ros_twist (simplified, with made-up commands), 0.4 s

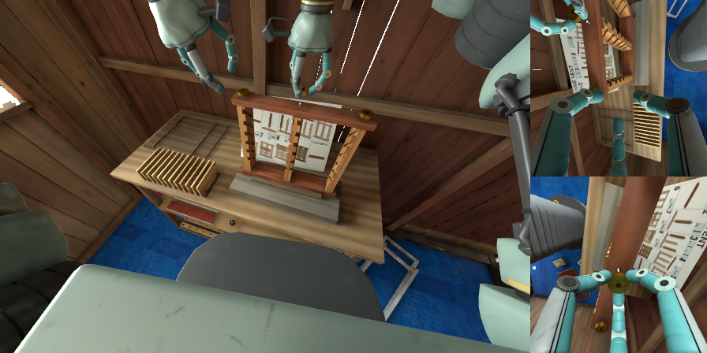R 565 -8 443, 0 0 -100, 91 -41 0, 25, tips 0 -20 146, 17 10 146, -18 11 146. L 487 180 494, 32 -27 -91, -93 -28 -24, 48, tips 0 32 147, 28 -16 147, -28 -16 147. Base. Camera 100 14 668, 60 10 -80, 16 -99 0

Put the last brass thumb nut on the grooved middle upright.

right_twist: {linear: {x: -0.002, y: -0.001, z: -0.045}, angular: {x: 0.00, y: 0.00, z: 0.00}}
right_gripper: {position: 0.010}
right_thumb: {thumb_x: 0.000, thumb_y: 0.000, thumb_z: 0.000}
right_index: {index_x: 0.000, index_y: 0.000, index_z: 0.000}
right_middle: {middle_x: 0.000, middle_y: 0.000, middle_z: 0.000}
left_twist: {linear: {x: 0.000, y: 0.000, z: 0.000}, angular: {x: 0.00, y: 0.00, z: 0.00}}
left_gripper: {position: 0.048}
left_thumb: {thumb_x: 0.000, thumb_y: 0.000, thumb_z: 0.000}
left_index: {index_x: 0.000, index_y: 0.000, index_z: 0.000}
left_middle: {middle_x: 0.000, middle_y: 0.000, middle_z: 0.000}
cmd_vel: {linear: {x: 0.000, y: 0.000}, angular: {z: 0.000}}
